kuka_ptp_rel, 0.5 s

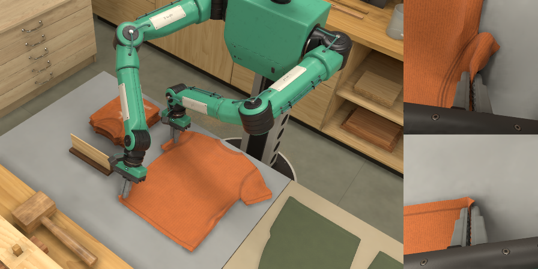R joints 86 20 -121 71 -111 39 -110, 771 -122 17, 47 9 -88, 1 -100 -9, 3. L joints 80 -8 -112 89 72 -76 103, 447 -150 17, 15 9 -99, 0 -100 -9, 5. Torso joints 671. Base. Camera 1434 567 1304, -60 -36 -72, -58 81 8

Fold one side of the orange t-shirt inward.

R: PTP_REL {A1 0.04, A2 -0.32, A3 0.03, A4 -0.24, A5 0.43, A6 0.39, A7 -0.27}
R: GRIP(0.0)
L: PTP_REL {A1 0.08, A2 0.22, A3 -0.15, A4 0.45, A5 -0.27, A6 -0.08, A7 0.25}
L: GRIP(0.0)
